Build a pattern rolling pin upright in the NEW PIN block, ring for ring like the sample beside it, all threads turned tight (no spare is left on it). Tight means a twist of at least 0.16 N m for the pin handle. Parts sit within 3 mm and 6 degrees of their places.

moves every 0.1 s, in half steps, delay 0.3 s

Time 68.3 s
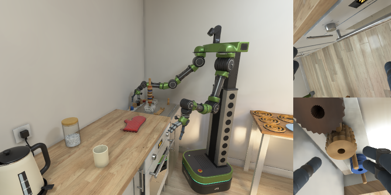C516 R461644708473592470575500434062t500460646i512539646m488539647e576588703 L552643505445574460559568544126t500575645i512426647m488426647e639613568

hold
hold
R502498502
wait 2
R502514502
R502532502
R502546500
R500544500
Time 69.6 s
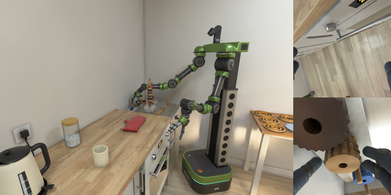C516 R461651708473592470575500434062t500460646i512539646m488539647e575587703 L552643505445574460559568544126t500575645i512426647m488426647e639613568

Rt500512500i500488501m500488500
R502500500i500488500
Rt500502499i500499499m500499499
Rt500503499i500498499m500498499
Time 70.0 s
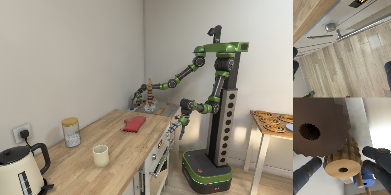C516 R461652708473591470575500434059t500461646i512537647m488537647e575587703 L552643505445574460559568544126t500575645i512426647m488426647e639613568

Rt500507498i500495499m500496499
Rt500510498i500492499m500493499
hold
Rt500510498i500491498m500491498
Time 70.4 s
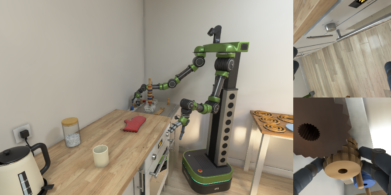C516 R461653708473592470575500434047t500468645i512532647m488532646e574587703 L552643505445574460559568544126t500575645i512426647m488426647e639613568

hold
R502494502
R502470502i500492499
R504442501
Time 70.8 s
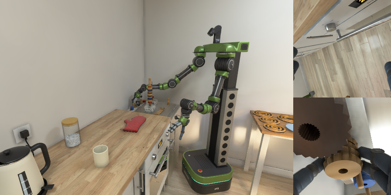C516 R461652708473592470575500434045t500469645i512531647m488531646e574587703 L552643505445574460559568544126t500575645i512426647m488426647e639613568

R511406506
R523384514
R542376526
R559378537
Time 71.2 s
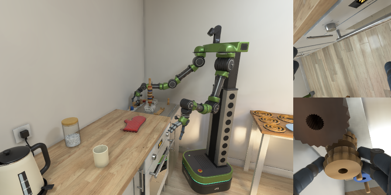C516 R461647708473592470575500434044t500469645i512530647m488530646e575588703 L552643505445574460559568544126t500575645i512426647m488426647e639613568

R568382545
R573384546
R575386548
R575386546502500498500
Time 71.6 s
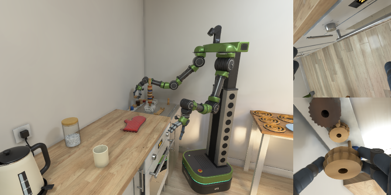C516 R468627712473591470575501433044t500469645i512530647m488530646e580592704 L552643505445574460559568544126t500575645i512426647m488426647e639613568

R575386546
R576384544
R578384543
R580386543500498498500
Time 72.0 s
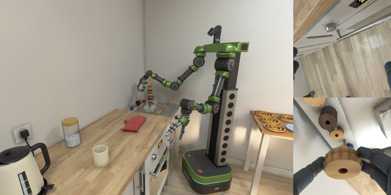C516 R480608720473592471574501433044t500469645i512530647m488530646e584596708 L552643505445574460559568544126t500575645i512426647m488426647e639613568

R587392543
R593402544
R604424548502500498500
R606450550
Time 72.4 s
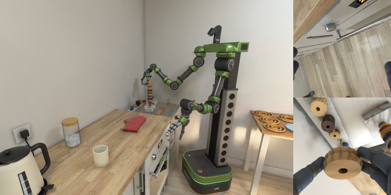C516 R493590727473592471575501433044t500469645i512530647m488530646e584595712 L552643505445574460559568544126t500575645i512426647m488426647e639613568

R592488540
R568514531
R538522517
R518514509
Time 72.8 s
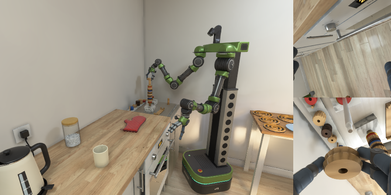C516 R509578735474592472575501433044t500469645i512530647m488530646e585594718 L552643505445574460559568544126t500575645i512426647m488426647e639613568

hold
hold
hold
R502508500500500498500
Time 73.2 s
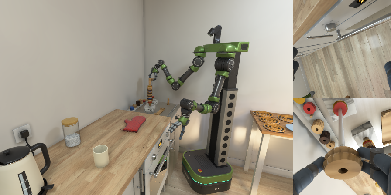C516 R516581738474592472575500433044t500469645i512530647m488530646e591598720 L552643505445574460559568544126t500575645i512426647m488426647e639613568

R502520502501500496500
R502528500
R502530500
R502534500
R502540500
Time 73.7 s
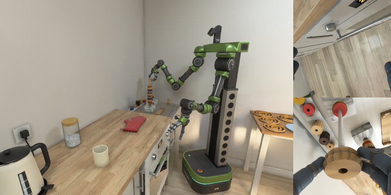C516 R516582738475593472575500433044t500469645i512530647m488530646e591598720 L552643505445574460559568544126t500575645i512426647m488426647e639613568

R502560500
R502584500
R502606500
R502620500
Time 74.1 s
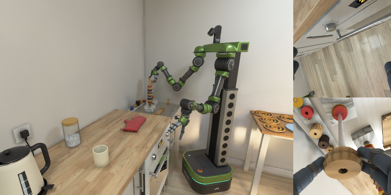C516 R515587738476593472575499434044t500469645i512530647m488530646e594601718 L552643505445574460559568544126t500575645i512426647m488426647e639613568

R502626500
R504626499
R504618499
R504604499
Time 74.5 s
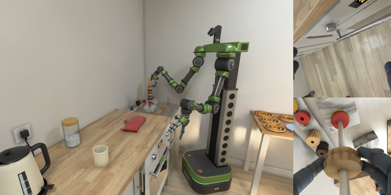C516 R515604738476593472575499434044t500469645i512530647m488530646e603607714 L552643505445574460559568544126t500575645i512426647m488426647e639613568

R502580500
R502556500t500507499i500494499m500493499
R502532500t500502500i500498500m500498500
Rt500499500i500501500m500501500
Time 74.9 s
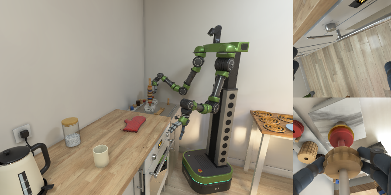C516 R516624738476593472575499434044t500469645i512530647m488530646e612612710 L552643505445574460559568544126t500575645i512426647m488426647e639613568

Rt500498500i500502500m500502500
Rt500497500i500503500m500503500
Rt500496500i500504500m500504500
Rm500503500
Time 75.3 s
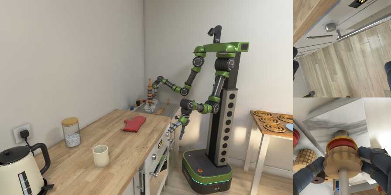C516 R516632738476593472575499434046t500468645i512531647m488531646e615613709 L552643505445574460559568544126t500575645i512426647m488426647e639613568

hold
hold
Rm500501500
hold
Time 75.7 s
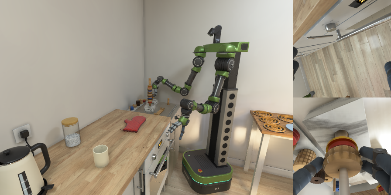C516 R515632738476593472575499434054t500464645i512535647m488535646e615613709 L552643505445574460559568544126t500575645i512426647m488426647e639613568

hold
R519492521t500496500i500504500m500504500
R534482544t500497500i500503500m500503500
R531460573500506500500
R508440588498510500500
R463428579498516502500
R422432557498518502500
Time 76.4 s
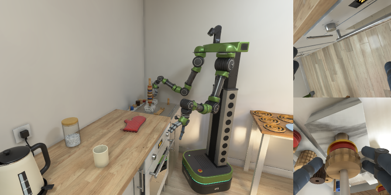C516 R518631740476593472575499434059t500461645i512538647m488538646e616613710 L552643505445574460559568544126t500575645i512426647m488426647e639613568

R390446521500520502500
R375460489500520502500
R373474457500520502500
R379486437500520502500
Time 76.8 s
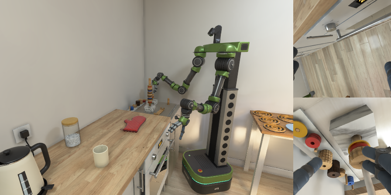C516 R514621753473592473570499428060t500461645i512538647m488538646e608608717 L552643505445574460559568544126t500575645i512426647m488426647e639613568

R391502418500520502500
R403520406501522504500
R416542399501522504500
R430562400501522504500
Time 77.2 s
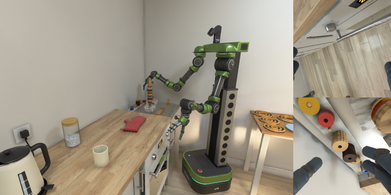C516 R493616749470592476561499421060t500461645i512538647m488538646e593600718 L552643505445574460559568544126t500575645i512426647m488426647e639613568

R445586413499520504500
R458600433499518504500
R471596457498514502500
R483580475500510502500
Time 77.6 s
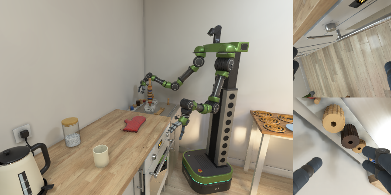C516 R479620735467592479552500414060t500461645i512538647m488538646e585596710 L552643505445574460559568544126t500575645i512426647m488426647e639613568

R492548489
R499522496
R502504500500502500500
hold
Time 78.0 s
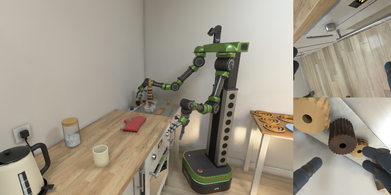C516 R471636724464591482543500410060t500461645i512538647m488538646e584596705 L552643505445574460559568544126t500575645i512426647m488426647e639613568

hold
hold
R502510502
R502522502t500504500i500496500m500496500
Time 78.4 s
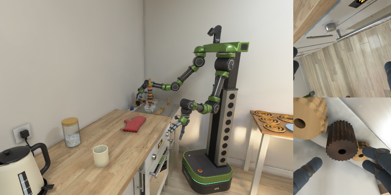C516 R470641724463591483541500409060t500461645i512538647m488538646e584596704 L552643505445574460559568544126t500575645i512426647m488426647e639613568

R502530502t500512500i500488500m500488500
R502528502t500512500i500488500
R504518499t500501500i500499500m500499500
Rt500503499i500497499m500499500
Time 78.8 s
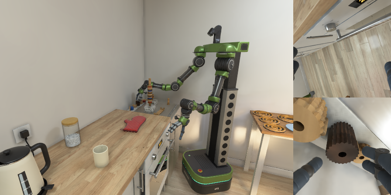C516 R470643724463591483541500409057t500462645i512537647m488537646e584596704 L552643505445574460559568544126t500575645i512426647m488426647e639613568

Rt500507498i500494498m500496499
R502496502t500510497i500492498m500493498
R502474502t500509498
R502444502t500509499i500491499m500493499
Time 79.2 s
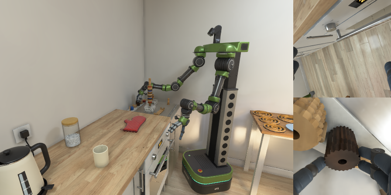C516 R470646724463591483541500409046t500468645i512531647m488531647e584596704 L552643505445574460559568544126t500575645i512426647m488426647e639613568

R509408504500498500500
R518386510500494500500t500509498
R535378523500490500500i500491498
R550378533500486500500
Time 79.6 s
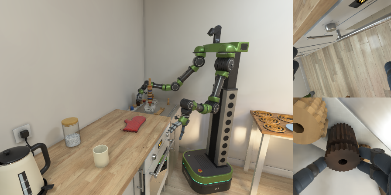C516 R470641724463591483541500409043t500470645i512531647m488529646e584596704 L552643505445574460559568544126t500575645i512426647m488426647e639613568

R561380539500484498500
R565382538502482498500
R568382535502482498500
R569384529500482498500
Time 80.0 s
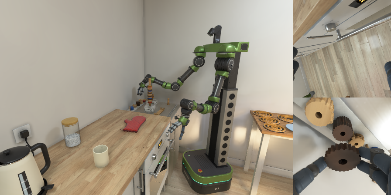C516 R476622728464591482546500411043t500470645i512531647m488529646e585597706 L552643505445574460559568544126t500575645i512426647m488426647e639613568

R574384524500482498500
R577386519500484498500
R584388513502484498500
R590394512500484498500
